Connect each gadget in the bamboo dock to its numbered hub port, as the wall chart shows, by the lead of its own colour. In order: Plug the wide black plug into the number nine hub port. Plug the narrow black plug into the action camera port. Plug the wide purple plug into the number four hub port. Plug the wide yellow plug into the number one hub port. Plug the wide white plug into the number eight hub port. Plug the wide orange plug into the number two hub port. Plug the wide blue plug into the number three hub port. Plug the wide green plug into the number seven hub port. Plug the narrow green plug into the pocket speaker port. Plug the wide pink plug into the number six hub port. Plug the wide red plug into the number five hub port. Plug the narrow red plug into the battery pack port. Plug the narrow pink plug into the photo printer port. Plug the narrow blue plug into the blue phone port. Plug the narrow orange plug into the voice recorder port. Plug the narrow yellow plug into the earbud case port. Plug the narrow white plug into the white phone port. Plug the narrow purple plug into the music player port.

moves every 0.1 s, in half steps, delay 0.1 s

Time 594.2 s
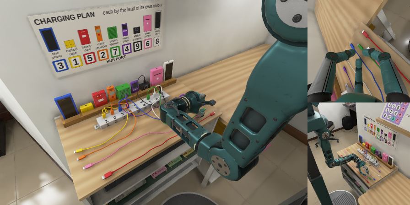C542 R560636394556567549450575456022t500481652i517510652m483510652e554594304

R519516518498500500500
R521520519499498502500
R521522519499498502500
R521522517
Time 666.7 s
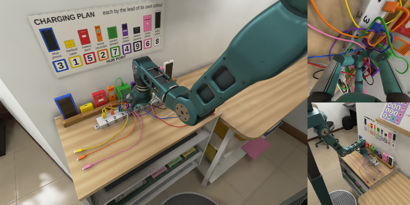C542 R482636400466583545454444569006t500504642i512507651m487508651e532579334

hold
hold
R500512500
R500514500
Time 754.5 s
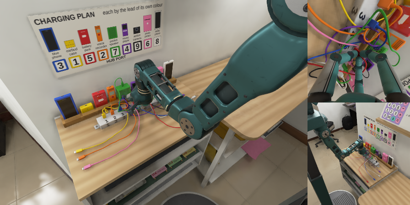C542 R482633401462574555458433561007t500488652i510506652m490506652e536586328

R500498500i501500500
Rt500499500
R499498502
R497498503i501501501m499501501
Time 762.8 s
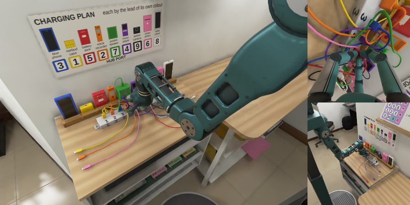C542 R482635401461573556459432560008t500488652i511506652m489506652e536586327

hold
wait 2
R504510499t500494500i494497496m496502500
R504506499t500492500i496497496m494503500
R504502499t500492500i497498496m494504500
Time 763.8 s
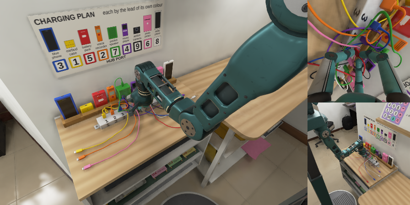C542 R482634401462574555458433561017t500480652i509505648m483510652e536586327

Rt500501500i506503504
Ri505503503
Rm500500501
hold
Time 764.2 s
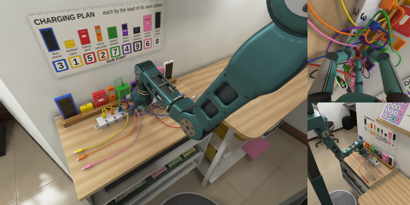C542 R482634401462574555458433561021t500481653i515509652m483510652e536586327

hold
Rt500499500i501501500
Rm500500499
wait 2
R505492495
R511480485502500501500
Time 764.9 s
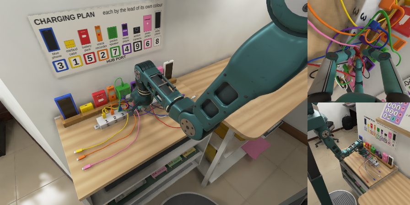C542 R482633401462574555458433561022t500480653i517510652m484509652e536586327

R518466473
R526452463502500501500
R531448459508496498500
R535452460518486489500
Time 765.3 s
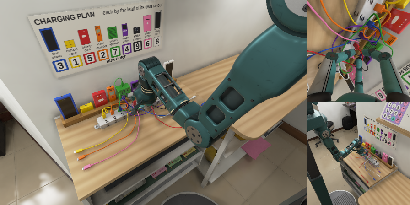C542 R486625394461573557458431559022t500480653i517510652m483510652e540588323

R540464469523476478500
R548478479523470469500
R559488487522468464500
R566494491519470460500
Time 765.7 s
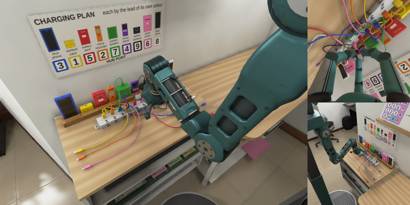C542 R498618388463570561433435535022t500480653i517510652m483510652e547590312

R572498492513472455500
R579500492507472453500
R581504494502474450500
R581506494499478449500
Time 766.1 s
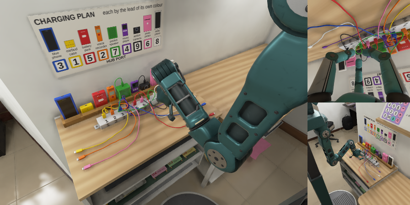C542 R515618386476577559409461514022t500480653i517510652m483510652e552591307

R583508495495482450500
R584508497491484449500
R582512498489484447500
R580514498489486447500
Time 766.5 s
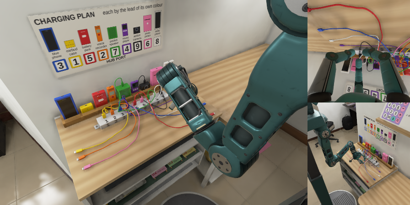C542 R532619385496585553400494503022t500480653i517510652m483510652e553591305

R576516499487488448500
R573518502485488448500
R569522505485488448500
R564526506485488448500
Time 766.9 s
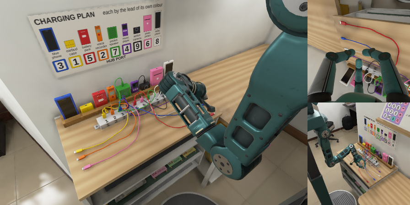C542 R551624385529586543407536490022t500480653i517510652m483510652e554591304

R560532507485486448500
R552536509485486450500
R544536509487486456500
R533534508489488464500
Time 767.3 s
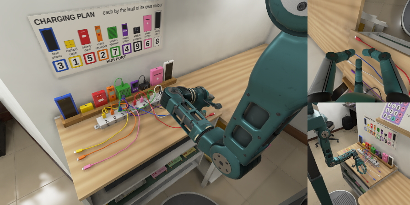C542 R563630386552576538426563477022t500480653i517510652m483510652e554591304

R522530507491490471500
R514522507493492479500
R507514504495494489500
hold
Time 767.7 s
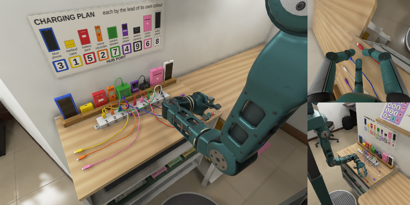C542 R568635388564567537441574467022t500480653i517510652m483510652e553591306

hold
R500500500500500500500
hold
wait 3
R509504504
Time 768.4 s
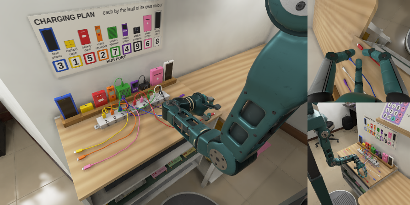C542 R568636388564567537442574466022t500480653i517510652m483510652e552591306

R517510508
R524516512
R527520516500500502500
R527522516
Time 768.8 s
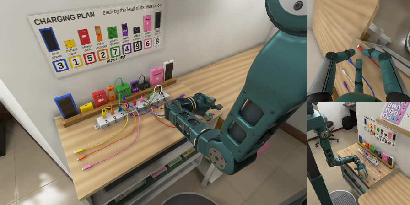C542 R571638390564567537442574466022t500480653i517510652m483510652e552591307

R522522515
R517520510498498500500
R512518505
R507514502
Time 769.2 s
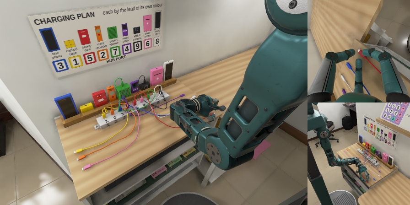C542 R576643393563568537441573466022t500480653i517510652m483510652e552591309

R502508501
hold
Rm500500501
hold
Rm499500501
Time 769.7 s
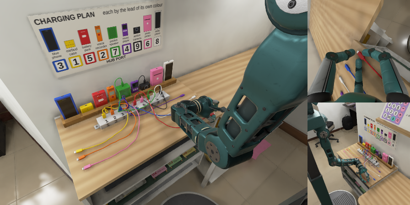C542 R577645393563568537441573465021t500480653i516509652m484509652e551591309

Rt500503500i499499501m502499501
R500504500t500506500i497498500m504498500
Ri496498500m504497500
Rt500505500i496498500m504498500
Rt500502499i498499499m502499499
Rt500504497i495497497m506497496
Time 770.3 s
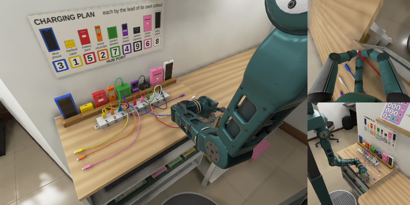C542 R577645393563568537441573465012t500487653i513508652m488507653e551591310

Rt500504497i493496496m508496495
hold
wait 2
R498486500502500501500
R494468501505500503500
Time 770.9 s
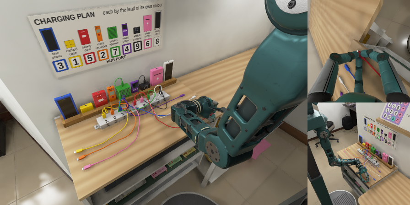C542 R577645393563568537441573465008t500491650i513507652m489507652e551591310

R483454506512500507500
R466448511519500512500
R441448521527498516500
R421456530530496519500
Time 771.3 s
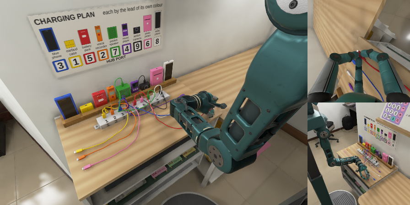C542 R571635395558568545436572474008t500491650i513507652m489507652e552591307

R408468536530496519500
R404480537530496519500
R402492537530496519500
R405502539530496519500
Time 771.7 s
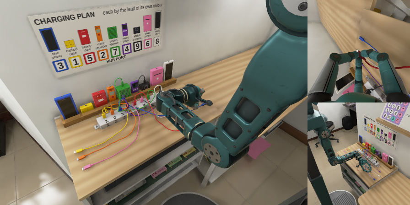C542 R553628402548564560428568486008t500491650i513507652m489507652e549591311

R409512538530498519500
R416520536529498517500
R432528532524498514500
R451532527518498512500
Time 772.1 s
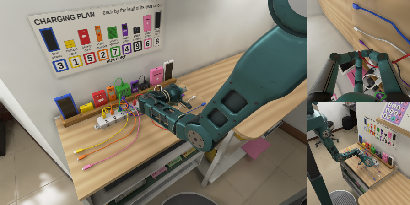C542 R533630411539554574420559499008t500491650i513507652m489507652e538588322

R470530520513498509500
R485526512508500506500
R494518508503500503500
R496510507
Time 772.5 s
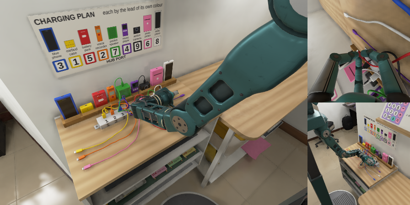C542 R526637416536548580416554505008t500491650i513507652m489507652e529584330

R497508505
R497504503
hold
Rt500501500
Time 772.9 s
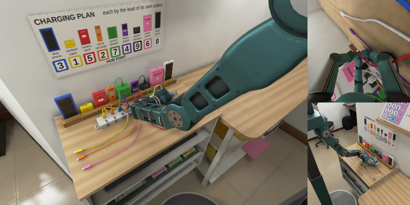C542 R525638417535548581416554505008t500491650i513507652m489507652e527582332

R500500500
Ri493496497
Rm508496497
hold
Rm508495496
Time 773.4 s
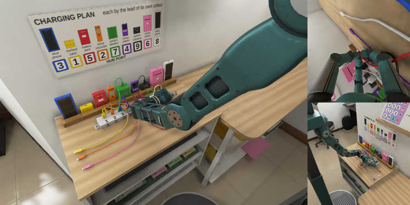C542 R525638417535548580416554505007t500492650i513507652m489507652e527582332

Rt500501500i492495496
R500502500
R499502502
R497502505
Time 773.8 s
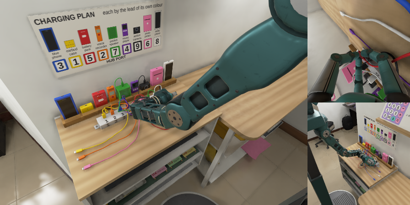C542 R525639417535548580416554505006t500493650i513507652m489506652e527582333

R497504505
R497506505
R497506505
R497506505
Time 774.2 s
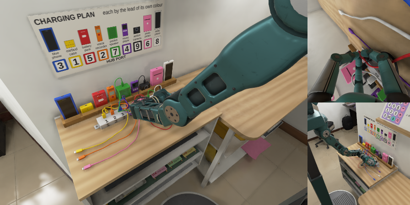C542 R524639418535548580416554505006t500493650i513507652m489506652e525580335

hold
hold
hold
hold
R497506505t500499500i493496497m506497497
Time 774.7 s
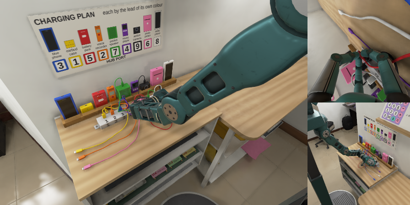C542 R524640418536547581416554506006t500493650i513507652m490506651e524579336

Rt500498501i494497498m505497498
R497506505i495497498m504498499
Rt500498501i496497498
R497504505m503498499
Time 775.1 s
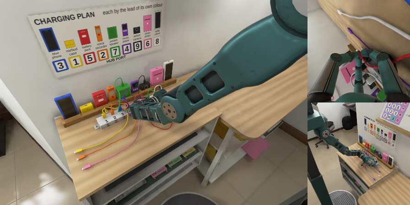C542 R524640418535548580416554505008t500491650i513508653m489506652e523579337

Rt500499501i496498498
Rt500499501i497498499
Rm503498499
hold
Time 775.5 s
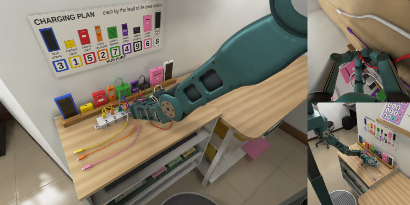C542 R524640418535548580416554505009t500490651i514508653m489506652e522578337

Rt500498501i496498500m501500500
hold
Ri495497499
hold
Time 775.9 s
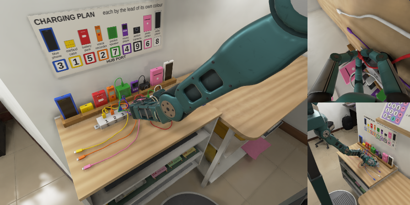C542 R523640418535548580416554505011t500488652i513508654m488507653e522578337

Ri495497498
Ri495497498
Ri494497498m503498499
Ri494497497
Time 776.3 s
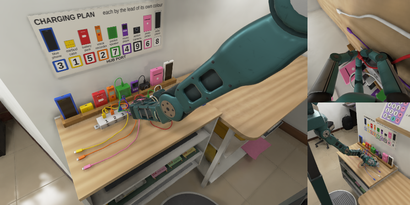C542 R523641418535548580416554505011t500488652i512507654m488507653e522578337

Rm504498498
Ri494496497
hold
Ri494496497m505497498
